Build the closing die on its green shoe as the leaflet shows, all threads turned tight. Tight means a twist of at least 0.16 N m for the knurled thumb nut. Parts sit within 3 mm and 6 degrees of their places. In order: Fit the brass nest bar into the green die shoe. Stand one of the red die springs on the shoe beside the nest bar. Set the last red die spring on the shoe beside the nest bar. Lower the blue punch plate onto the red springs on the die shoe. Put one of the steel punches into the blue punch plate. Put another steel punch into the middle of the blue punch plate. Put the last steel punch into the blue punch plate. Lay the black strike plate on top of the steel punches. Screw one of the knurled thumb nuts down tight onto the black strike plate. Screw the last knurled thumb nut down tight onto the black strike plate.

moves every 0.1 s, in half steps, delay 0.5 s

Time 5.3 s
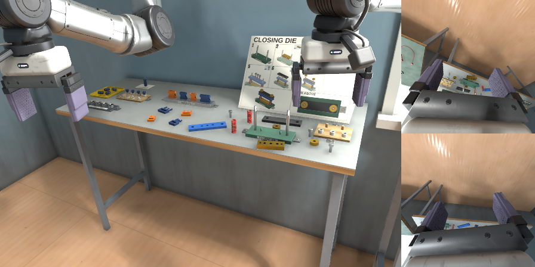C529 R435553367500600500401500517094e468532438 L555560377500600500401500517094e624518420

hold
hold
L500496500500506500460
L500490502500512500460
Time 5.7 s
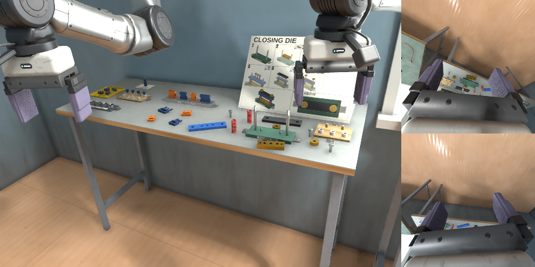C529 R436553367500600500401500516094e468532438 L556560378500600500401500516094e624518422

L499484506500524500460
L500482512500532500500
L498488520500538500460
L496498528500538500460
L496506530500538500467
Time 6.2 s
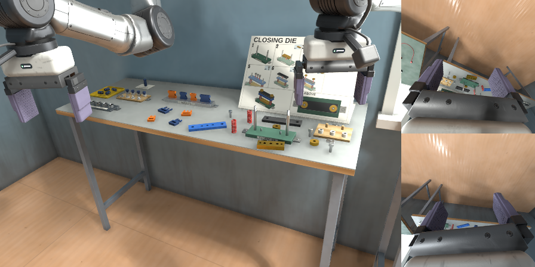C529 R435553367500600500401500516094e468532438 L556559378500600500402500519094e625517421

L496510528500540500500
L497512526500540500500
L497514526500540500500
L495514525502538500500
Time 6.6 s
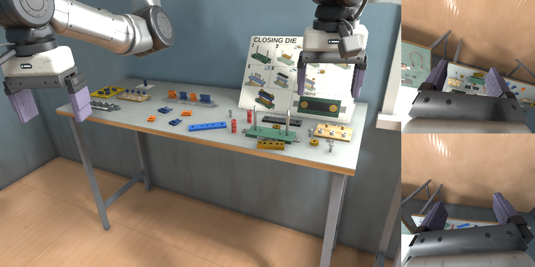C529 R436553367500600500401500516094e468532438 L555556381500600500409500541070e627515421

L495514525502538500500
L495516525500540500500
L497518524500540500500
L497518524500540500500
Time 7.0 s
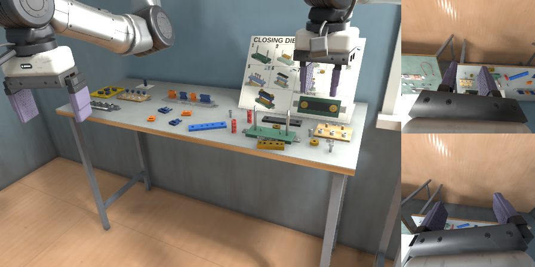C529 R436553367500600500401500516094e468532438 L554558387500600499425500566042e629514422

L497516524500538500500
L497516524500538500500
L497518524500540500500
L498518522500540500500
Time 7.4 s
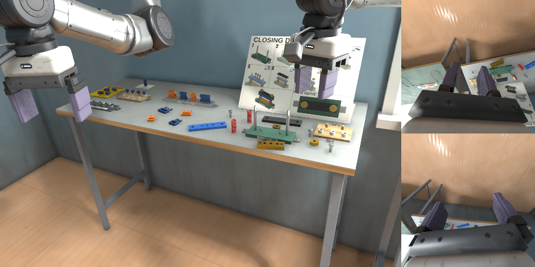C529 R436553367500600500401500516094e468532438 L553562392500600500447500585042e630514422

L498516522500538500500
L495516524500538500500
L495518524500540500500
L495518524500540500500
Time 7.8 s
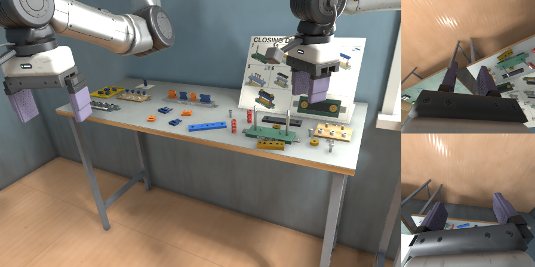C529 R435553367500600500401500516094e468532438 L553565397500600500473500596042e630514422

L497516524500538500500
L497516524500538500500
L497518524500540500500
L495518524500540500500
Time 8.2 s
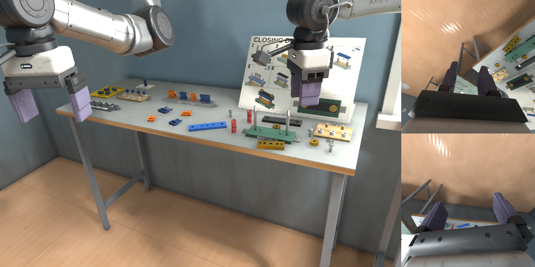C529 R436553367500600500401500516094e468532438 L552569402500600500501500600042e630513422

L495518524500538500500
L497516524500538500500
L497516524500540500500
L497516524500540500500
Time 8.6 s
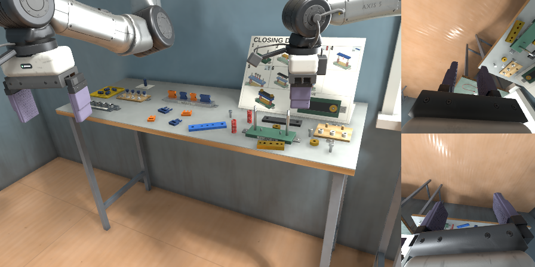C529 R436553367500600500401500516094e468532438 L551573407500600500530500595042e630513422

L497518524500538500500
L497518524502538500500
L495518524500540500500
L495516524500540500500
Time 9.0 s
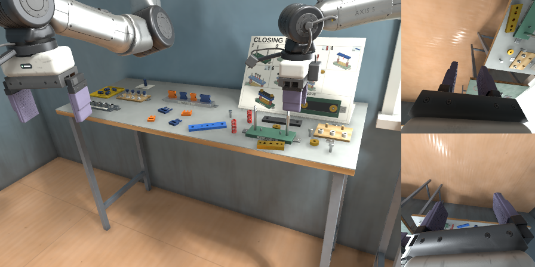C529 R435553367500600500401500516094e468532438 L550576412500600500556500583042e630514422

L497518524500538500500
L497518524500538500500
L498516522500536500500
L497510514500524500500
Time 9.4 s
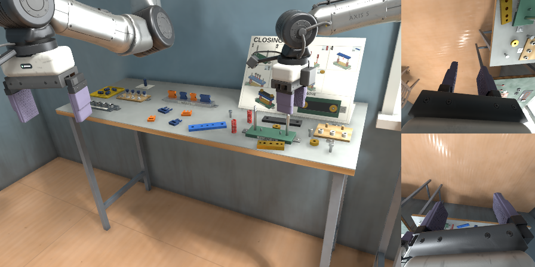C529 R436553367500600500401500516094e468532438 L550580417500600500577500563042e628514421

hold
hold
hold
L500506510500516500500
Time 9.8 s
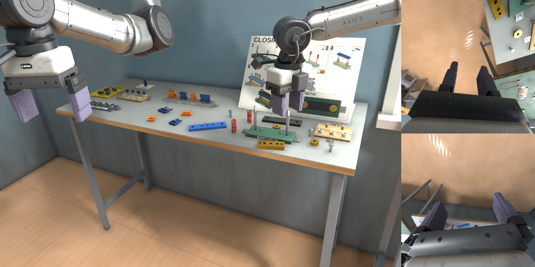C529 R436553367500600500401500516094e468532438 L549584422500600500592500539042e627515420

L498514520500532500500
L497518524500538500500
L495518524500540500500e486500487
L495516524500540500500
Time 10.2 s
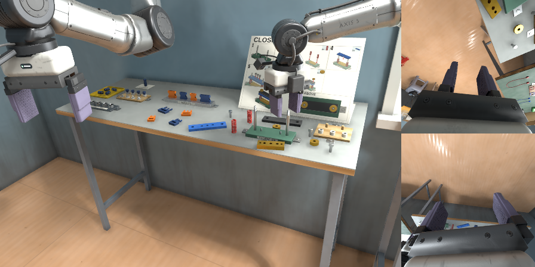C529 R435553367500600500401500516094e468532438 L548585423500600500595500532042e627515420

L495516524500540500500
L497518524502538500500
L497518524500538500500
L496516522500540500500
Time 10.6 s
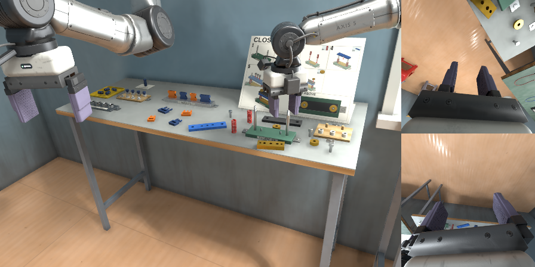C529 R435553367500600500401500516094e468532438 L548588427500600500599500511042e625515419

L497516524500540500500
L497518524500540500500
L497518524500538500500
L495516524500538500500
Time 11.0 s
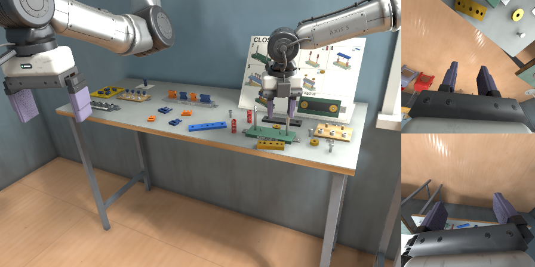C529 R436553367500600500401500516094e468532438 L547591432500600500598500482042e622516417

L495516524500540500500
L497518524500540500500
L497518524500538500500
L497516524500538500500
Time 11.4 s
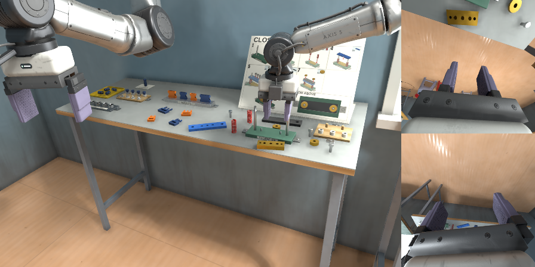C529 R436553367500600500401500516094e468532438 L546595437500600500589500454042e618517415

L497516524500540500500
L497518524500540500500
L496518522500538500500
L496518522500538500500
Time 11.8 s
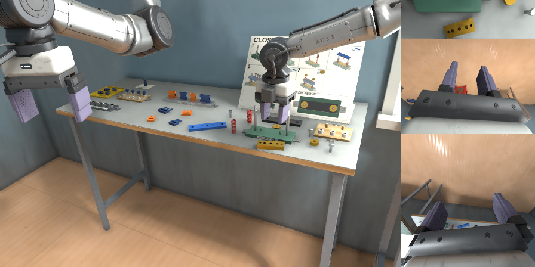C529 R435553367500600500401500516094e468532438 L546599442500600500572500431042e613518413

L498518522500540498500e481512502
L497518524500540498500e489516512
L497520524502538500500e484514509
L496522520500538500500e476508499
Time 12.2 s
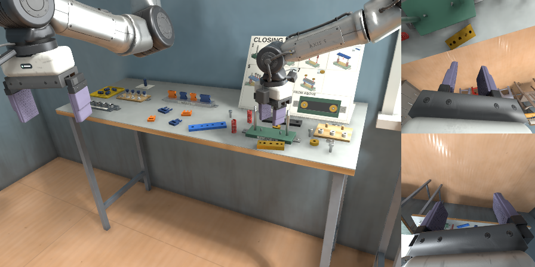C529 R436553367500600500401500516094e468532438 L545603447500600500549500413042e608519412

L496522518500540500500
L496522518500540500500
L499524516500538500500
L498522510500534500500
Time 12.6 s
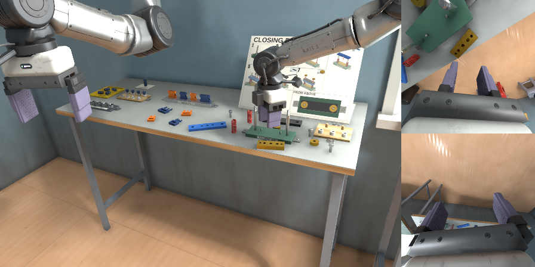C529 R436553367500600500401500516094e468532438 L544606452500600500522500403042e604522413

L499520506500528500500
L500514502500520500500
L502508502502512500500
L500504502
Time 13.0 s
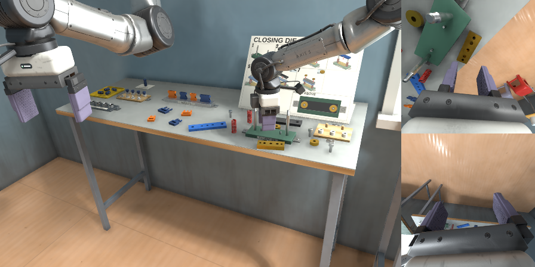C529 R436553367500600500401500516094e468532438 L543611456500600500493500400042e597523412

L500502500500502500500
hold
hold
hold
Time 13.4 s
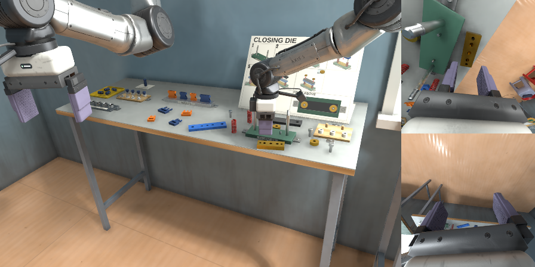C529 R435553367500600500401500516094e468532438 L543615457500600500475500403042e593524411

hold
hold
L502514500
L502528500
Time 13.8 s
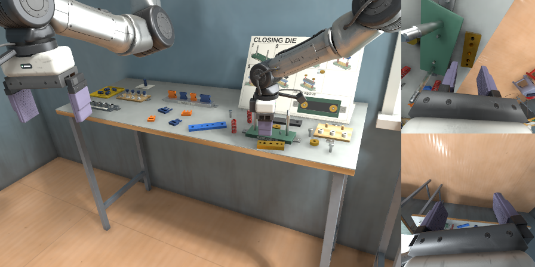C529 R436553367500600500401500516094e468532438 L543615457500600500473500404042e593524411

L502544500
L500552500
L500544500
L500528500
L500514498
L500508500
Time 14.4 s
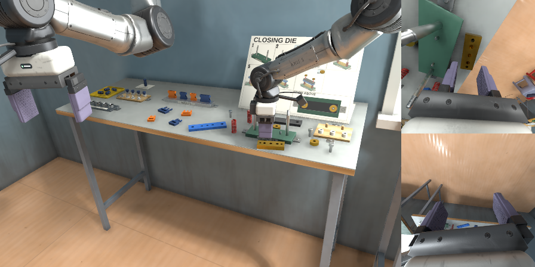C529 R436553367500600500401500516094e468532438 L544619457500600500474500404042e591526413

hold
L500502500
L500502500500500500460
hold
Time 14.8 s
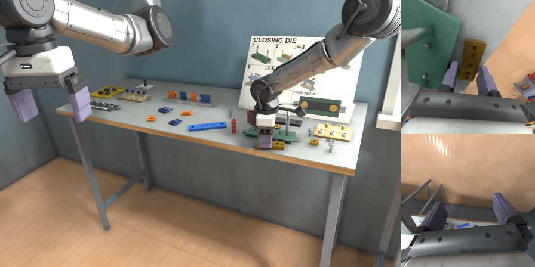C529 R435553367500600500401500516094e468532438 L544627457500600500474500404042e590528415

hold
hold
hold
hold
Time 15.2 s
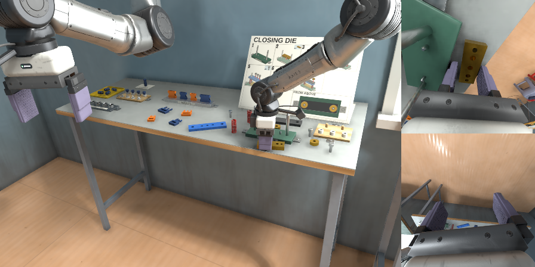C529 R435553367500600500401500516094e468532438 L544628457500600500474500404042e589529416

hold
hold
L500482500
L500466500500498500500
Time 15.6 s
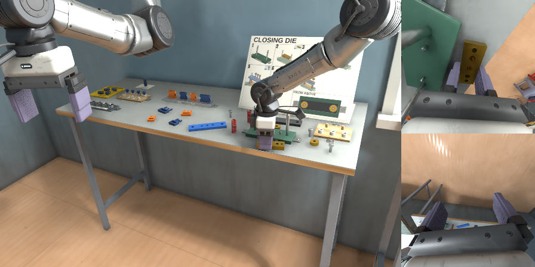C529 R435553367500600500401500516094e468532438 L544628457500600500474500404032e589529416

L500464498500486500500
L500472500500472500500
L502478502500464498500
L501480504500460500500
L504484503500460500500
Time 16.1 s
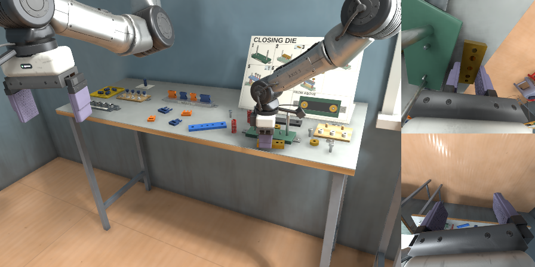C529 R435553367500600500401500516094e468532438 L544625457500600500474500403032e590527414

L505484505500460500500
L505484505500462500500
L503484507500462500500
L503484505500460500500
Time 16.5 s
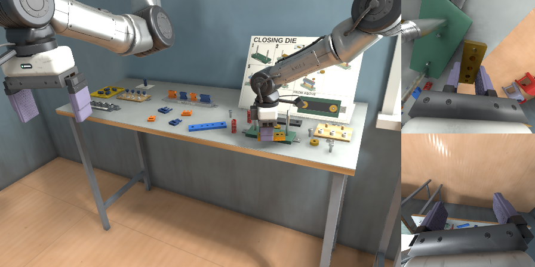C529 R435553367500600500401500516094e468532438 L544620458500600500498500400032e596527416

L505484507500460500500
L505486507500460498500
L505486507500460498500
L505484507500462500500
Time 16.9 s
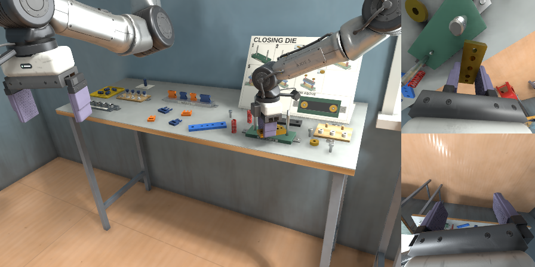C529 R436553367500600500401500516094e468532438 L545617459500600500526500403032e602528420

L507486507500462500500
L507486507500460500500
L505486507500460500500
L505486507500460500500
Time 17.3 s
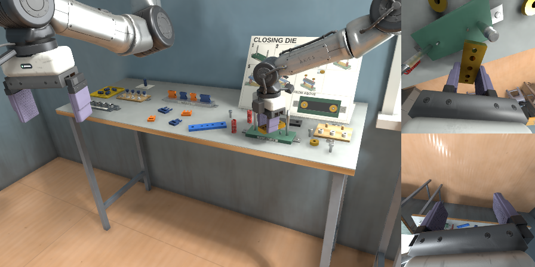C529 R435553367500600500401500516094e468532438 L545614460500600500553500415032e608529424

L505486507498462500500
L507486507500462500500
L506486509500460500500
L505486507500460500500
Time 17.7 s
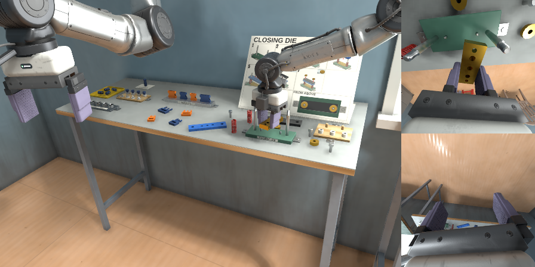C529 R435553367500600500401500516094e468532438 L547611462500600501575500434032e613530430

L505486507500464500500
L503490505500478500500
L502496502500492500500
hold
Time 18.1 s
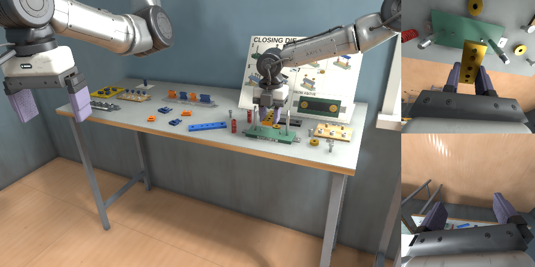C529 R435553367500600500401500516094e468532438 L548609463500600500591500459032e618531435

hold
L504492503500484500500
L505488507500468500500
L508486510500460498500
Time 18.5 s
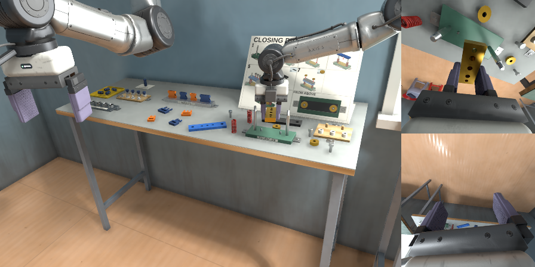C529 R435553367500600500401500516094e468532438 L548607464500600500597500475032e620531439

L506486509500460500500
L505486507500460500500
L506486509500460500500
L506486509500460500500
L506486509500462500500
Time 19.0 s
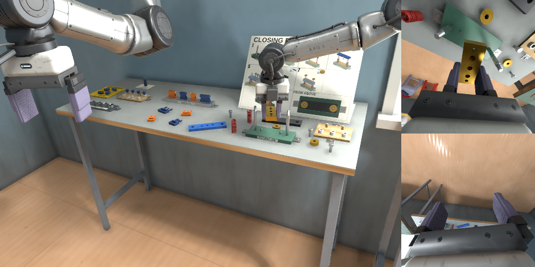C529 R436553367500600500401500516094e468532438 L549606465500600500599500490032e622531442

L507488507500462500500
L507488507500460500500
L506488509502460500500
L506486511502460500500
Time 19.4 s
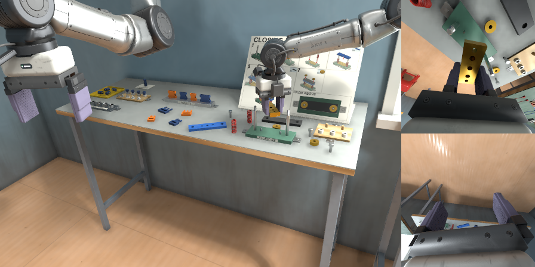C529 R435553367500600500401500516094e468532438 L550603467500600500598500519032e626531449

L506488509500462500500
L508490510500462500500
L510494512500460500500
L508496512500460500500
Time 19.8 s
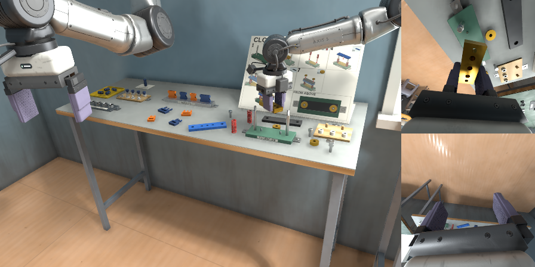C529 R435553367500600500401500516094e468532438 L552601469500600500588500547032e629531454

L504502509500466500500
L503506505500472500500
L502506500500480500500
L500504500500486500500
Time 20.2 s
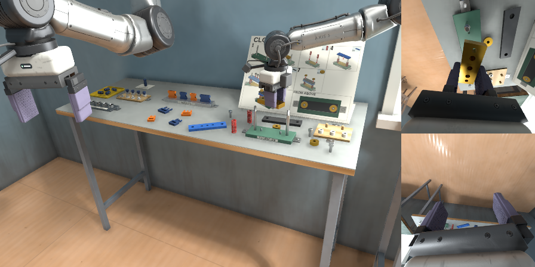C529 R435553367500600500401500516094e468532438 L553598471500600500572500570032e631530461

hold
hold
hold
hold
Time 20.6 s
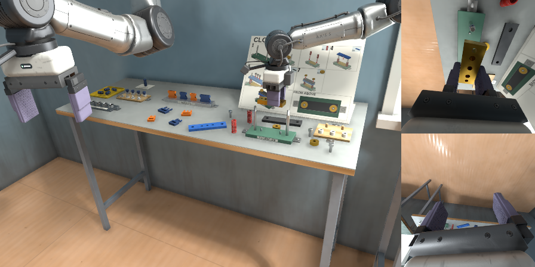C529 R435553367500600500401500516094e468532438 L554599472500600500553500585032e632530465

hold
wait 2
L500512500
L500528500500498502500
L500546500
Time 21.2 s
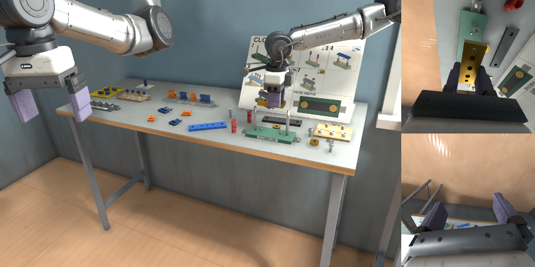C529 R435553367500600500401500516094e468532438 L554600472500600500549500587032e632530466

L502558500
L500564500
L500560500
L500548500
L500536500
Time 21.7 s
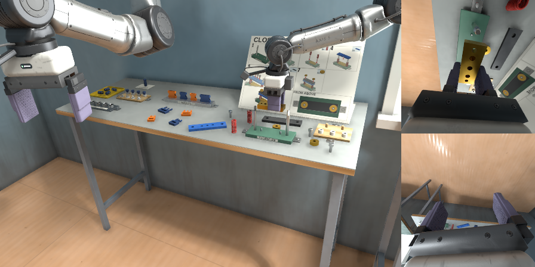C529 R436553367500600500401500516094e468532438 L554606472500600500549500587032e631531466

L500522500
L500510500
L500508500
L500510500
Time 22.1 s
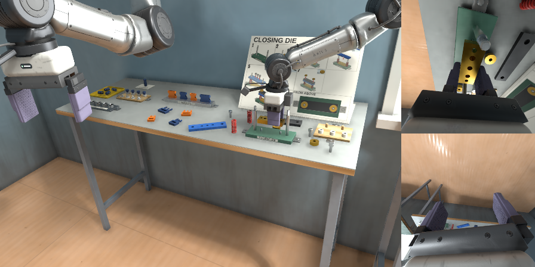C529 R435553367500600500401500516094e468532438 L554619472500600500549500587032e626534467

L500510500
L500510500
L500508500
L500504500
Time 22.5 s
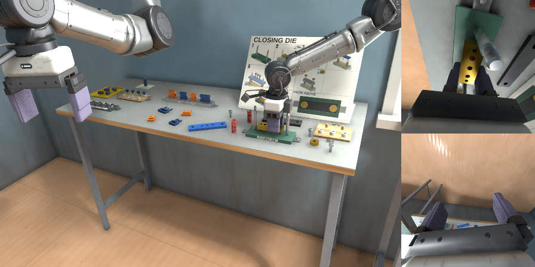C529 R436553367500600500401500516094e468532438 L554622472500600500549500587032e625535468

L500502500
hold
hold
L500502500500500500511
